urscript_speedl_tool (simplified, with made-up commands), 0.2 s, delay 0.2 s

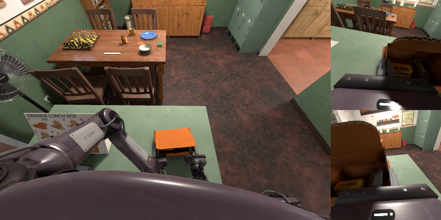R 161 745 252, -5 17 98, 100 3 4, 18. L -55 740 236, -8 40 91, 99 -4 10, 2. Base. Camera 851, 0 83 56, 100 0 0

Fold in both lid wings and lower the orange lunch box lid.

right: speedl(in_tool([0.011, 0.010, -0.127, 0.02, -0.09, -0.08]), a=5)
right: rq_move(213)
left: speedl(in_tool([0.000, 0.000, 0.000, 0.00, 0.00, 0.00]), a=5)
left: rq_move(254)
set_base([0.000, 0.000, 0.00])
